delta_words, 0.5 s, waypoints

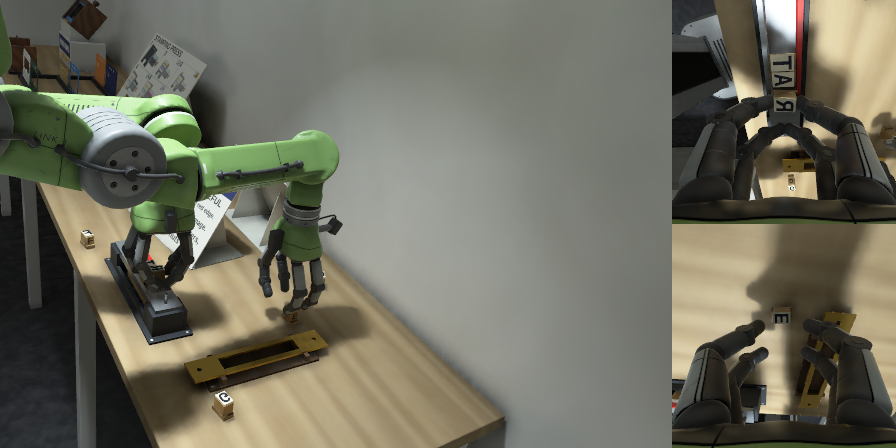R 12 539 821, 0 100 0, 66 0 -75, 41, tips 18 -28 147, 18 28 147, -18 28 147, -18 -28 147. L -198 519 793, -1 100 0, 86 1 50, 19, tips 18 18 146, 18 -17 146, -18 -4 146, -18 7 146. Base. Camera 600, 8 43 90, 98 -18 0

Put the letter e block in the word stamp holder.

R right 0t500500500i500500500m500500500r500500500 L left 2 close 15t500491497i500513495m500514493r500486494 B500500500
